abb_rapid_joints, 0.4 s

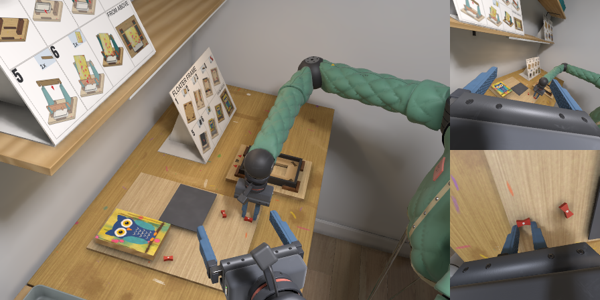R joints 79 35 -98 118 -106 82 -6, 613 -34 27, 0 0 -100, 100 1 0, 25. L joints 24 40 37 123 -72 85 -14, 568 485 507, 56 -83 -7, -82 -56 6, 110. Torso joints 669. Base. Camera 504 957 1008, 17 -78 -60, -95 -28 10
T_ROB_R: MoveAbsJ [78.7,34.9,-98.2,117.9,-105.6,81.6,-5.7], vmax, fine, tool0;
T_ROB_R: g_MoveTo 24.9;
T_ROB_L: MoveAbsJ [23.7,39.9,36.5,122.7,-71.7,85.1,-13.8], vmax, fine, tool0;
T_ROB_L: g_MoveTo 110.0;
Set_torso [669.2];
Set_base [0.0,0.0,0.0];

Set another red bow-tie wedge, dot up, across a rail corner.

T_ROB_R: MoveAbsJ [81.3,36.6,-97.0,120.3,-102.5,83.2,-7.1], vmax, fine, tool0;
T_ROB_R: g_MoveTo 0.0;
T_ROB_L: MoveAbsJ [23.5,39.7,36.7,122.8,-71.7,85.2,-14.0], vmax, fine, tool0;
Set_torso [671.6];
